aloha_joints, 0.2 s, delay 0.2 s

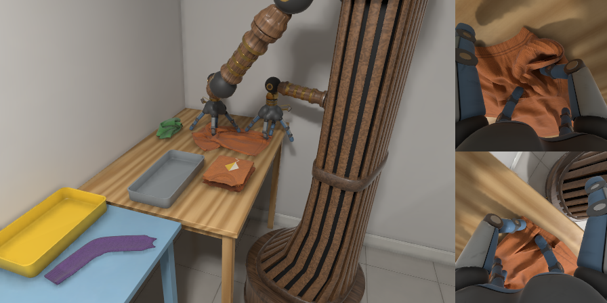R joints -10 -18 3 112 1 -95 -95, 400 -209 817, 0 0 -100, -20 98 0, 35, tips 0 -28 176, 129 0 169, 0 26 175, -131 0 170. L joints 3 37 -62 60 32 -81 172, 660 -59 820, 0 0 -100, 57 -82 0, 58, tips 0 39 177, 132 0 168, 0 -39 178, -133 0 168. Torso joints 570. Base. Camera -452 1206 1580, 55 -69 -47, -77 -63 2
[0.060, 0.646, -1.080, 1.048, 0.564, -1.415, 2.998, 0.30, 0.000, 0.039, 0.177, 0.132, 0.000, 0.168, 0.000, -0.039, 0.178, -0.133, 0.000, 0.168, -0.166, -0.309, 0.048, 1.961, 0.014, -1.650, -1.653, 0.18, 0.000, -0.028, 0.176, 0.129, 0.000, 0.169, 0.000, 0.026, 0.175, -0.131, 0.000, 0.170, 0.570, 0.000, 0.000, 0.000]

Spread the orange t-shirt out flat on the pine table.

[0.058, 0.648, -1.079, 1.044, 0.565, -1.416, 2.998, 0.31, 0.000, 0.040, 0.178, 0.143, 0.000, 0.160, 0.000, -0.040, 0.179, -0.140, 0.000, 0.163, -0.166, -0.308, 0.048, 1.962, 0.014, -1.652, -1.653, 0.21, 0.000, -0.030, 0.178, 0.134, 0.000, 0.167, 0.000, 0.030, 0.178, -0.135, 0.000, 0.167, 0.569, 0.000, 0.000, 0.000]
